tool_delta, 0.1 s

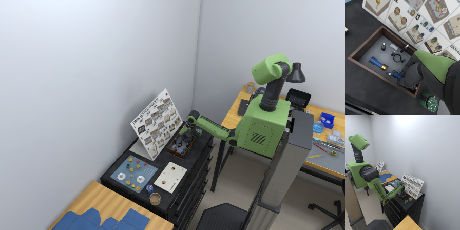R 129 1240 1151, 37 91 -20, -80 42 43, 2, tips 15 34 124, 16 57 126, 7 44 62, -10 44 55. Base. Camera 2147, 1 66 76, 100 -2 0

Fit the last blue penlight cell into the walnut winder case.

R500501500500500500498t501508498i501493498m500501501r500500500 B500500500
